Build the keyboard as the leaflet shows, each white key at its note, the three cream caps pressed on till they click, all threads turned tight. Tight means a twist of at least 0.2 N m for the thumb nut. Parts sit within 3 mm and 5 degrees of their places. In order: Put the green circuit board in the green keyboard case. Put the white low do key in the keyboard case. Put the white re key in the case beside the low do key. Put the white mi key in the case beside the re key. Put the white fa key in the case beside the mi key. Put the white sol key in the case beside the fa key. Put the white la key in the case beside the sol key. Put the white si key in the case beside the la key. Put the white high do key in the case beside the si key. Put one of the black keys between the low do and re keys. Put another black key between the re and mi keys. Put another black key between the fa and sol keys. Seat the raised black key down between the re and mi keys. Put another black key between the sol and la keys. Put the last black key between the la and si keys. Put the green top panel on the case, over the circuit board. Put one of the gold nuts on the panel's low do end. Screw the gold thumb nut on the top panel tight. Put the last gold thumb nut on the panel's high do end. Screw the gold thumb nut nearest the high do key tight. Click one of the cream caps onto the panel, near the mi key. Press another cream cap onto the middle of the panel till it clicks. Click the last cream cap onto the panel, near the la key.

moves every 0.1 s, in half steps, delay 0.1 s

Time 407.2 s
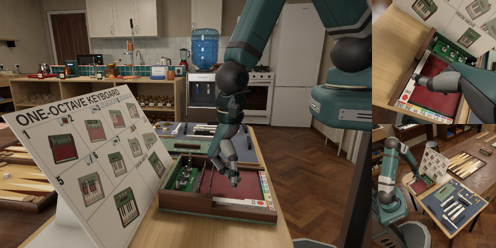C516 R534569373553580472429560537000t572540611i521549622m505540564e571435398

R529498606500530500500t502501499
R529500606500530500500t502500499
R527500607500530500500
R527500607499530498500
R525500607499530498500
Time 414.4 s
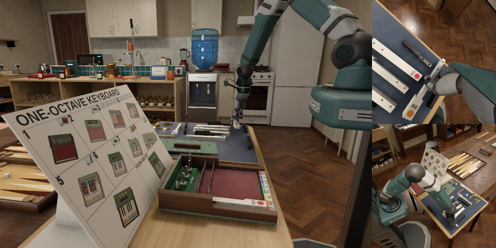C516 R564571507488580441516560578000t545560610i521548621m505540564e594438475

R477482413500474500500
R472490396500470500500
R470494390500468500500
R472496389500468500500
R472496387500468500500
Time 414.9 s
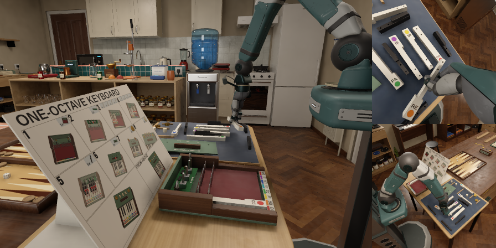C516 R558567483503580440496560580000t545560610i521548621m505540564e590430462

R472496387500468500500
R470496388499468498500
R470496390499468498500
R471494392500468500500
R472494389500466500500
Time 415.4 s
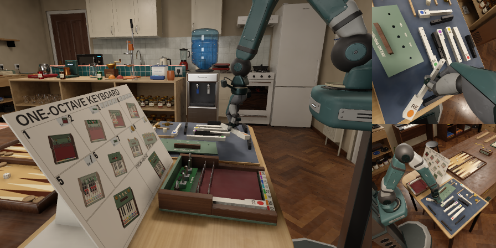C516 R551566454520580443473560575000t545560610i521548621m505540564e584426447

R470496390500466500500
R470496390500468500500
R471496392500468500500
R471496394500468500500
R471496394500468500500
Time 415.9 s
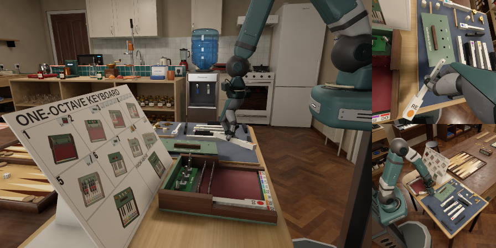C516 R544565426536580452452560564000t545560610i521548621m505540564e579425431

R469494392500468500500
R471494392500468500500
R470496394500468500500
R470496394500468500500
R468496395501468502500
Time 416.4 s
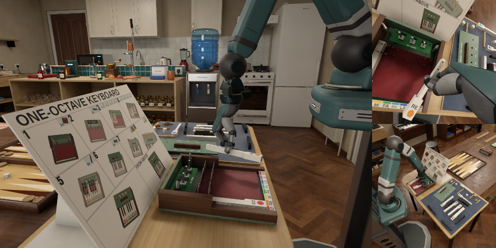C516 R538564399549580464436560547000t545560610i521548621m505540564e576427415

R470496394501468502500
R470496396500468500500
R473500408500472500500
R475508422500476500500
R483516449499484502500
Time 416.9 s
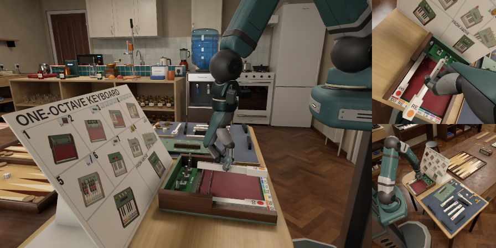C516 R531563374557580479425560528000t545560610i521548621m505540564e573432402

R490524474499492502500
R497522490
R499514498500500500500
hold
hold
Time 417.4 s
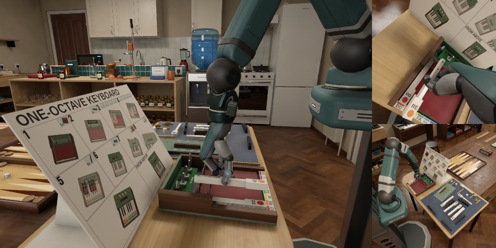C516 R529568369557580482424560524000t545560610i521549621m505540564e570437397

R498500501
hold
R500500500
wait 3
R501504504
R504510505500502500500
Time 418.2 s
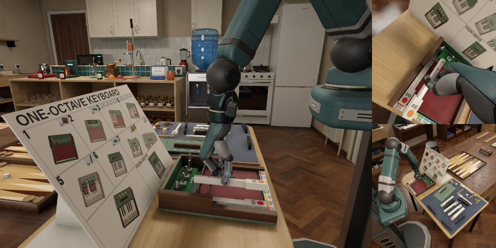C516 R529568369557580482424560524000t545560610i521549621m505540564e570437397

R504514505
R503516503
R501516502
R500518500
R500518500500498500500
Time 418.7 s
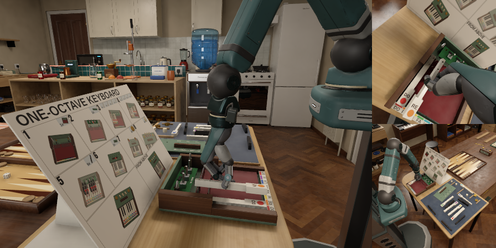C516 R530571370557580482424560524000t545560610i521549621m505540564e568439396

R500516500
R500514500
R500510500
hold
hold
